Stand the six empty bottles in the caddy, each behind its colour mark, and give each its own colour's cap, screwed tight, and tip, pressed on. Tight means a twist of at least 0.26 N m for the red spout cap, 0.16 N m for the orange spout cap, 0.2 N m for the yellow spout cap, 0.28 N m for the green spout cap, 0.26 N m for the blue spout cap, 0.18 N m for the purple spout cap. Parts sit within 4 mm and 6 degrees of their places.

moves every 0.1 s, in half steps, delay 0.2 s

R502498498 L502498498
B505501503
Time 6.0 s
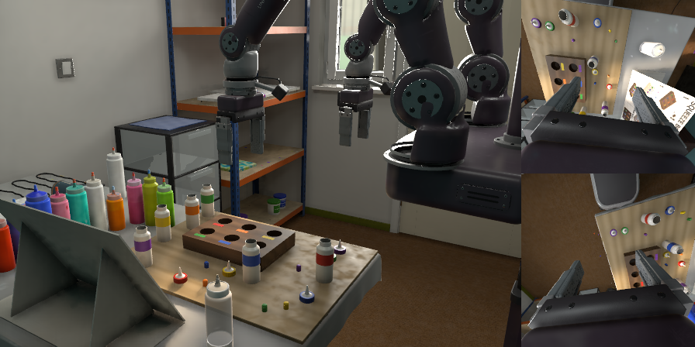C517 R560569540499600500440500420094e596454525 L489564483499600500441500419094e533459458

B517505511
R498500502 B531509519
B540511524
B540511524
B531509519
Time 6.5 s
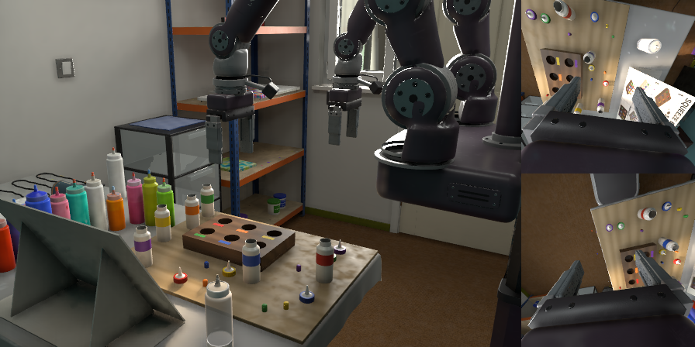C517 R550568540499600500444500417094e587454527 L481563481499600501444500417094e527459458

B516504510
L520490494 B503497506
B499488509
B499479517
B500469525
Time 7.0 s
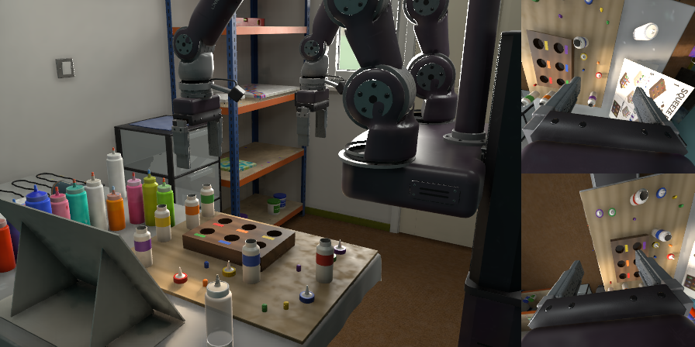C517 R534568542500600500448500415094e572453531 L469564479500600501449500414094e516458458

B501460533
B502453539
B503446545
B503440549
B503436553
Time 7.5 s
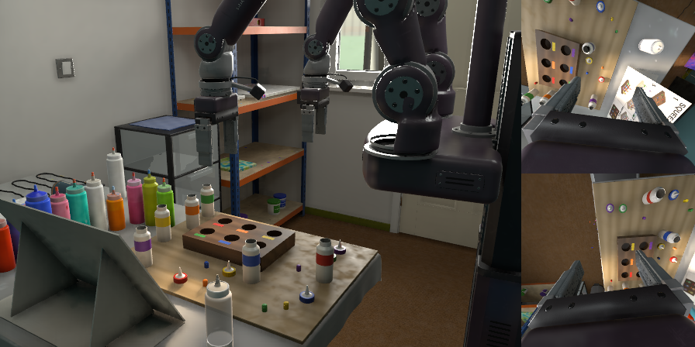C517 R536569554500600500458500409094e574454545 L478564484500600500459500409094e526459467

B503434556
B503432557
B503431557
B504433555
B503436553
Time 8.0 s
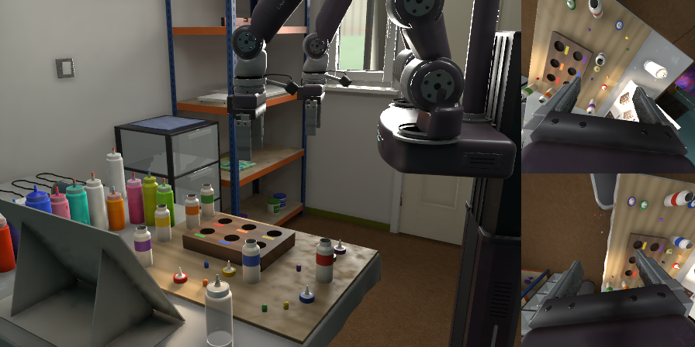C517 R537568573500600500478500402094e575454572 L495564493499600500479500402094e544459485

B503441550
B502445546
B502452539
B501460533
B501468527
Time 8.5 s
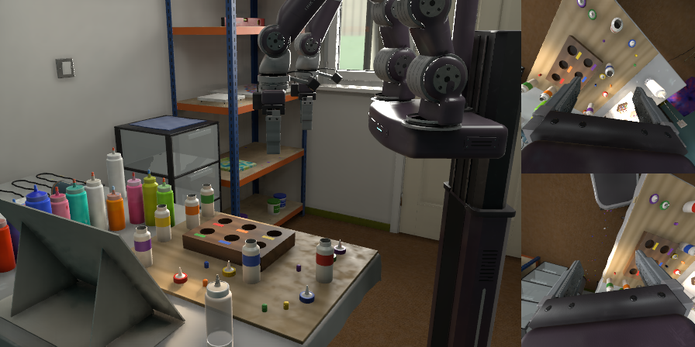C517 R533569591500600500497500400094e571454597 L507564505499600500498500400094e557459507

B501477519
B500487511
B500495505
B502495508
B505489517
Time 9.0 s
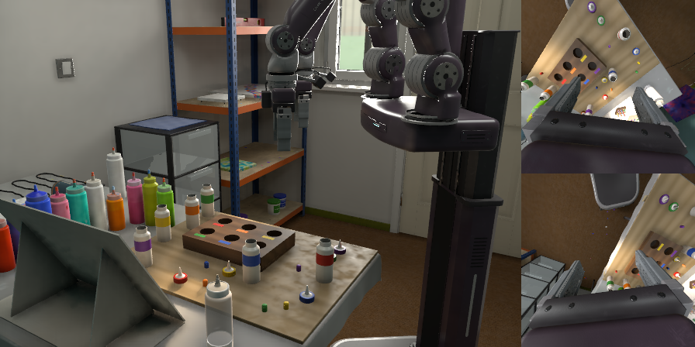C517 R530569599500600499505499400094e568454609 L511564510500600500505500400094e562459518

B508482527
B511475537
B514468547
B516463555
B519459562
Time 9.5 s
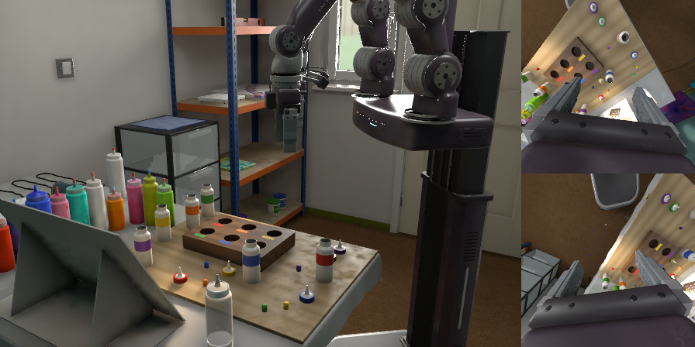C517 R524568598500600500514500401094e561454613 L514564508499600500515500401094e562459521

B521455568
B522452573
B524449577
B525448579
B525448580
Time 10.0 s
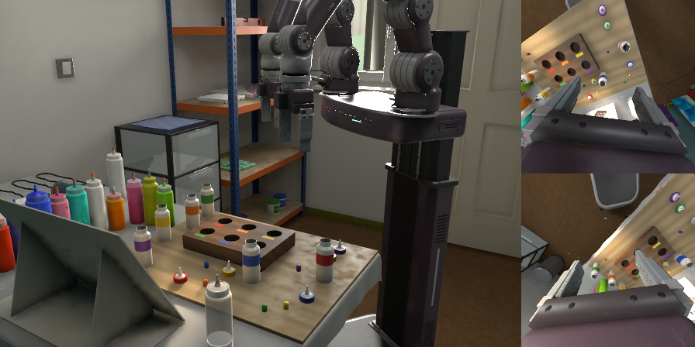C517 R507568597500600500539500408094e540454620 L519564508499600500539500408094e563459532

B525448579
B524449577
B523452573
B521454569
B519458563
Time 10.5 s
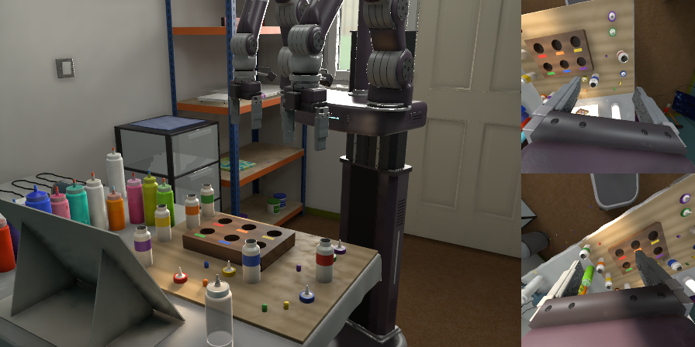C517 R486569591500600500564500423094e512454622 L525564509500600500565500424094e560459545

B517463556
B514468548
B511474539
B508481529
B506487519
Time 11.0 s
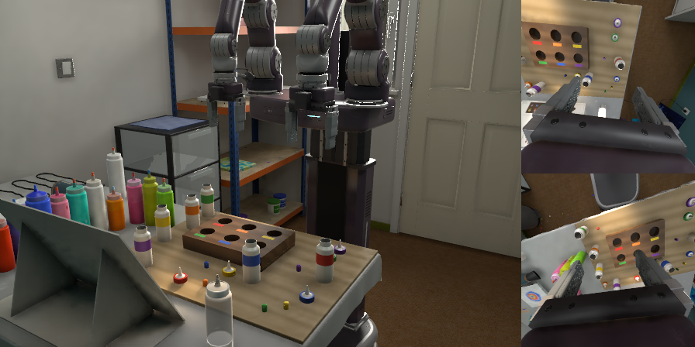C517 R474569583500600500579500439094e491454618 L529564511500600500579500439094e556459554

B503494509
hold
hold
hold
hold
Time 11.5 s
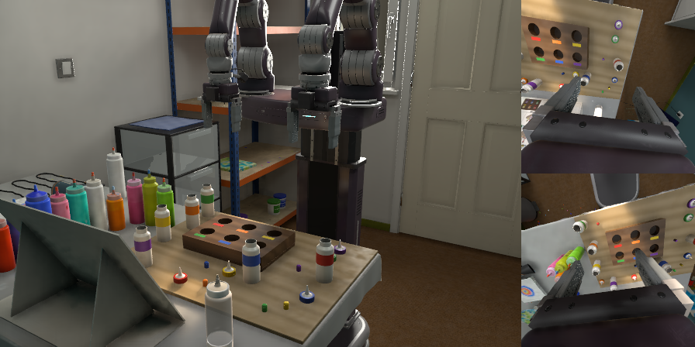C517 R471569580500600500582500443094e485454616 L530564511500600500582500443094e554459556

hold
hold
hold
hold
R502502502 L502502502
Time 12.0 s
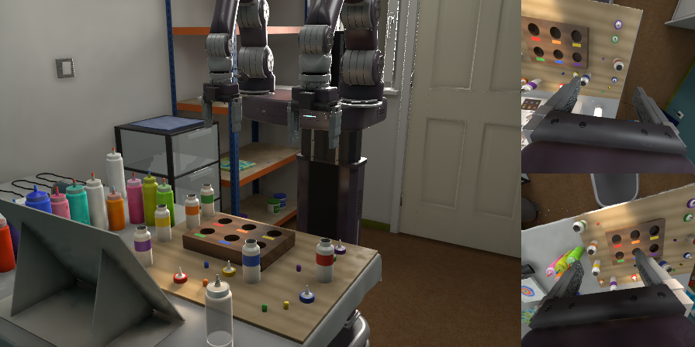C517 R472569580500600500582500443094e485454616 L530564511500600500582500443094e554459556

R500512502e500514500 L500512502e500514500
R500524502e500528500 L500524502e500528500
R500528502e502532502 L502528502e500532500
R502520502e502524502 L502520502e500522500
Le500510500
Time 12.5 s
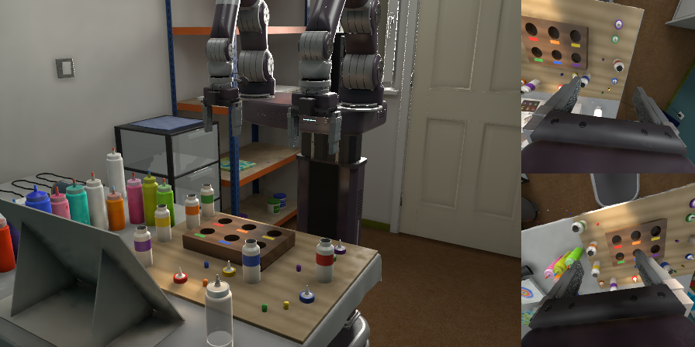C517 R472572580500600500582500443094e485457616 L530568511500600500582500443094e554462556

hold
hold
hold
R488486487 L508498510500494500497
R474478468498500502493 L518504522500488500489
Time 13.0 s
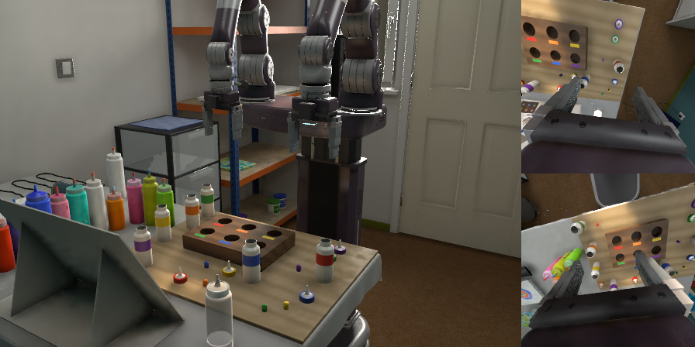C517 R472574580500600500582500443094e485460617 L530570511500600500582500443094e554465556

R456506446496500501500 L528544532500484500500
R439542429496502501496 L535586540500482500492
R431558417495502503500 L538606542500480500500
R430560414495500503495 L538608542500478500493
R431560417495498505500 L540606545500478500500
